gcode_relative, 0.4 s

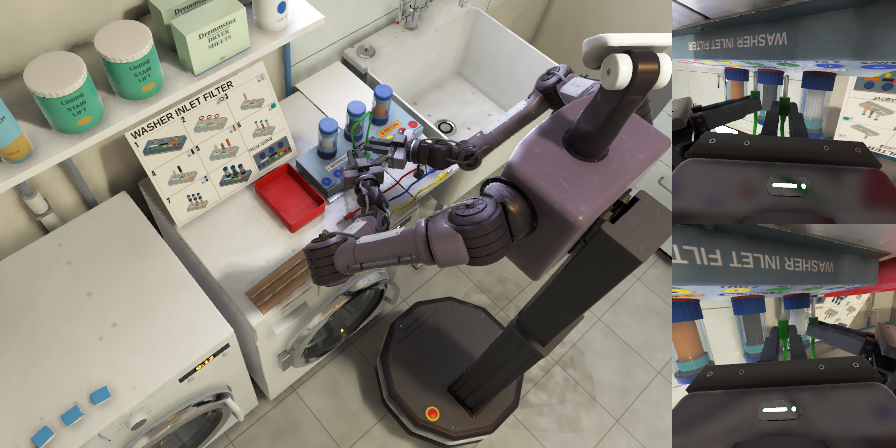R 558 -3 102, 85 45 -26, -47 88 0, 13. L 557 57 103, 85 -45 -26, 47 88 -1, 13. Base. Camera -102 756 1320, 36 -36 -86, -65 -76 5

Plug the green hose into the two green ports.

T1 G91 G1 X0.5 Y-0.6 Z-3.9 A0.4 B-0.2 C0.0 S0.0
T2 G91 G1 X0.9 Y-0.9 Z-3.8 A-0.3 B-0.3 C0.0 S0.0
